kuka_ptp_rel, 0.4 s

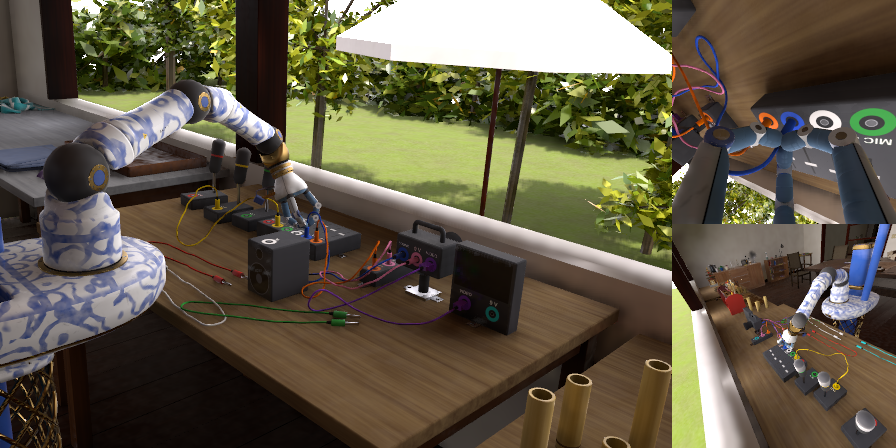R joints -21 67 -7 52 -27 65 -9, 686 73 831, 14 -49 -86, 78 59 -21, 1, tips 0 -11 132, 5 2 129, -9 6 133. Torso joints 515. Base. Camera -415 -1159 1376, 67 68 -31, 72 -69 5

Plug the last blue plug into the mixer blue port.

PTP_REL {A1 0.14, A2 2.60, A3 -0.02, A4 -1.68, A5 0.02, A6 -0.67, A7 0.40}
GRIP(0.0)
SET_thumb({thumb_x 0.0, thumb_y -1.6, thumb_z 1.0})
SET_index({index_x 1.8, index_y 1.3, index_z 1.5})
SET_middle({middle_x -1.6, middle_y 0.8, middle_z 1.6})
